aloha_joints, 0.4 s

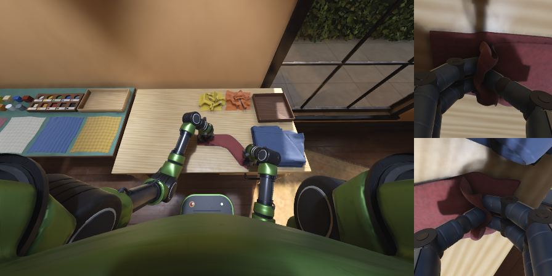R joints 13 -23 124 25 -69 140, 371 -242 824, 0 0 -100, -91 -42 0, 0, tips 0 -5 140, 12 7 144, -12 7 144. L joints -18 11 90 37 -86 110, 519 5 824, 3 0 -100, -1 -100 0, 0, tips 0 6 140, 12 -8 144, -12 -8 144. Torso joints 638. Base. Head 0 62. Camera 97 -1 1625, 47 0 -88, 0 -100 0
[-0.323, 0.197, 1.565, 0.652, -1.493, 1.914, 0.00, 0.000, 0.006, 0.140, 0.012, -0.008, 0.144, -0.012, -0.008, 0.144, 0.225, -0.405, 2.165, 0.437, -1.204, 2.441, 0.00, 0.000, -0.005, 0.140, 0.012, 0.007, 0.144, -0.012, 0.007, 0.144, 0.638, 0.000, 0.000, 0.000, -0.002, 1.082]

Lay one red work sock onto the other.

[-0.328, 0.198, 1.569, 0.626, -1.504, 1.924, 0.00, 0.000, -0.006, 0.134, 0.012, 0.003, 0.139, -0.012, 0.004, 0.139, 0.215, -0.400, 2.167, 0.412, -1.226, 2.460, 0.00, 0.000, 0.007, 0.134, 0.012, -0.004, 0.139, -0.012, -0.004, 0.138, 0.638, 0.000, 0.000, 0.000, -0.001, 1.082]
